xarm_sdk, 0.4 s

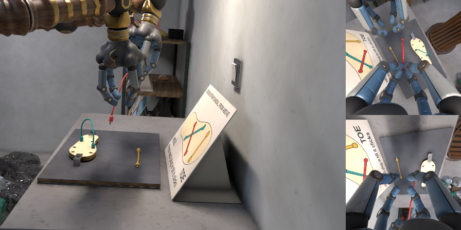R 801 -128 245, 8 22 -97, -62 77 13, 38, tips 0 -29 179, 29 0 179, 0 28 179, -29 0 179. L 823 36 297, -21 -38 -90, -92 -23 31, 8, tips 0 13 178, 13 -1 178, 1 -14 178, -14 1 178. Camera 886 -1251 468, 6 97 -23, 100 -4 7
right.set_servo_cartesian([801.0, -128.0, 244.7, 172.6, 11.7, -142.8])
right.set_gripper_position(164)
right.move_thumb(0.0, -29.0, 178.9)
right.move_index(28.7, 0.0, 178.9)
right.move_middle(0.5, 28.4, 178.7)
right.move_ring(-28.5, -0.1, 179.1)
left.set_servo_cartesian([823.2, 36.5, 297.1, 160.9, -17.8, -69.7])
left.set_gripper_position(33)
left.move_thumb(0.0, 13.1, 178.1)
left.move_index(13.2, -1.0, 178.4)
left.move_middle(1.2, -14.2, 178.1)
left.move_ring(-14.2, 1.5, 178.2)

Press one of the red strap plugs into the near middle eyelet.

right.set_servo_cartesian([758.1, -85.0, 230.7, 165.1, 15.1, -164.1])
right.set_gripper_position(165)
right.move_index(28.8, 0.0, 178.9)
right.move_middle(0.5, 28.5, 178.7)
right.move_ring(-28.6, -0.1, 179.1)
left.set_servo_cartesian([818.6, 36.5, 303.7, 159.3, -19.3, -71.2])
left.set_gripper_position(0)
left.move_thumb(0.0, 9.4, 176.2)
left.move_index(7.6, 0.0, 175.4)
left.move_middle(0.2, -8.8, 175.1)
left.move_ring(-8.2, 0.4, 175.2)
